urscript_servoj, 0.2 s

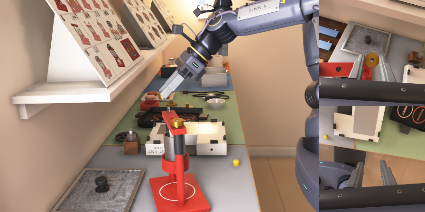R joints -5 7 11 77 -21 101 -2, 401 -248 319, 0 0 -100, 26 -97 0, 32. L joints -45 20 -19 92 -51 49 61, 564 114 272, 69 15 -71, 22 -98 1, 28. Torso joints 478. Base. Camera 430 1012 500, 16 -95 -28, -99 -15 -7
servoj([-0.0791, 0.1202, 0.1962, 1.3460, -0.3689, 1.7637, -0.0417]) # right
rq_move(180) # right
servoj([-0.7781, 0.3521, -0.3240, 1.5998, -0.8848, 0.8578, 1.0650]) # left
rq_move(189) # left
set_torso([0.478])
set_base([0.000, 0.000, 0.0000])

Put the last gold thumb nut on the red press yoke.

servoj([-0.8065, 0.3250, -0.3522, 1.6550, -0.9324, 0.8831, 1.1531]) # left
rq_move(203) # left
set_base([0.000, 0.000, -0.0003])
